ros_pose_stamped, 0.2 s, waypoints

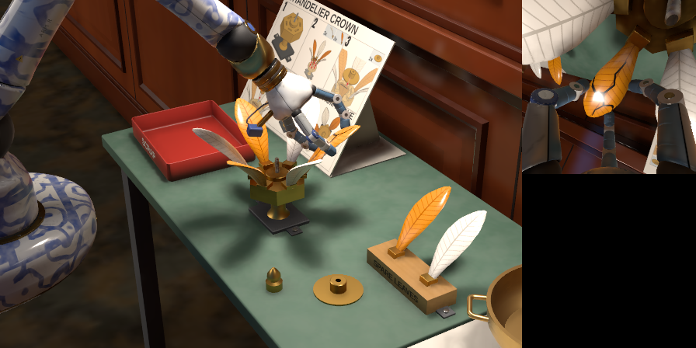R 651 -95 961, 55 -35 -76, 50 87 -4, 62, tips 0 -40 147, 34 21 146, -32 19 146. Base. Camera -54 -1323 1694, 36 79 -49, 90 -44 -4
pose: {position: {x: 0.6507, y: -0.0948, z: 0.9608}, orientation: {x: 0.236, y: 0.909, z: -0.105, w: 0.327}}
gripper: {position: 0.0622}
thumb: {thumb_x: 0.0000, thumb_y: -0.0402, thumb_z: 0.1467}
index: {index_x: 0.0341, index_y: 0.0206, index_z: 0.1465}
middle: {middle_x: -0.0319, middle_y: 0.0192, middle_z: 0.1462}
base: {forward: 0.0000, left: 0.0000, turn_left: 0.000}

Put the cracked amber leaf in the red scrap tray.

pose: {position: {x: 0.6494, y: -0.0936, z: 0.9627}, orientation: {x: 0.235, y: 0.906, z: -0.108, w: 0.335}}
gripper: {position: 0.0443}
thumb: {thumb_x: 0.0000, thumb_y: -0.0272, thumb_z: 0.1437}
index: {index_x: 0.0211, index_y: 0.0106, index_z: 0.1425}
middle: {middle_x: -0.0219, middle_y: 0.0122, middle_z: 0.1432}
base: {forward: -0.0002, left: -0.0001, turn_left: 0.000}
